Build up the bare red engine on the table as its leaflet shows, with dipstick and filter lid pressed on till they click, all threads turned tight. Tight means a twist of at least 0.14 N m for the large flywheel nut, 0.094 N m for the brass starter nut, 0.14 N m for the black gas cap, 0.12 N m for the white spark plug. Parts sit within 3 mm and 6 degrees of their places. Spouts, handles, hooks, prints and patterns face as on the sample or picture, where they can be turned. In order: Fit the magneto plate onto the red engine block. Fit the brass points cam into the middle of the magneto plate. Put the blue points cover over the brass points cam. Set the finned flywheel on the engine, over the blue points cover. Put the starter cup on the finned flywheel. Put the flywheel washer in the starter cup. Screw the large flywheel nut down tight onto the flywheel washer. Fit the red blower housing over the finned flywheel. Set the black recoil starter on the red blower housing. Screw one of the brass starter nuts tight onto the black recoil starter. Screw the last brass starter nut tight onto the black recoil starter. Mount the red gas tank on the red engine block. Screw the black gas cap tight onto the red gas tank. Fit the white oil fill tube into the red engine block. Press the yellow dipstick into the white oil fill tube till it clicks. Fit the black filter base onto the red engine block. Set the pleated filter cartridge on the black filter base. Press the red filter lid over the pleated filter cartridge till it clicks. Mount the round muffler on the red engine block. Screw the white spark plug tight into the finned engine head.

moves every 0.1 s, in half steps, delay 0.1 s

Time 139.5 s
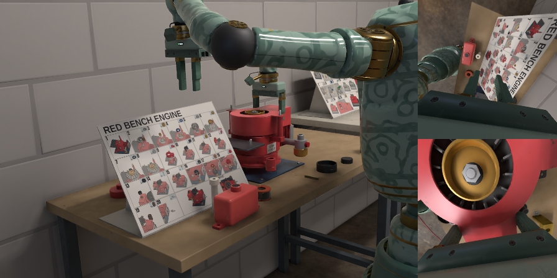C514 R545586658499600499427500569096e618526665 L481542550499600501420499560034e507513487

hold
hold
hold
R500496500
R500478500
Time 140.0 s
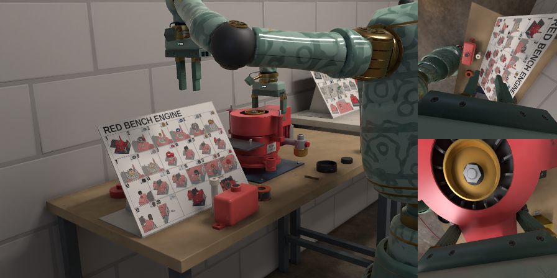C514 R545585658499600499427500569106e618526665 L481542550499600501420499560034e507513487

R502454500
R502426500
R502410500
R500404500
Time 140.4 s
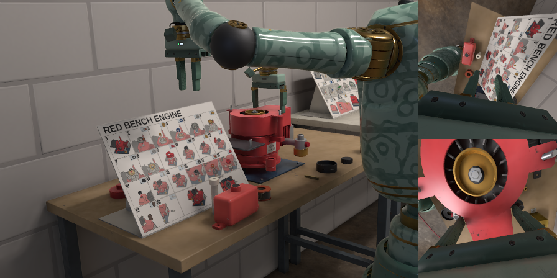C514 R545576658499600499427500569106e618521665 L481542550499600501420499560034e507513487

R500408500500500498500
R502428498
R502452498
R500476500
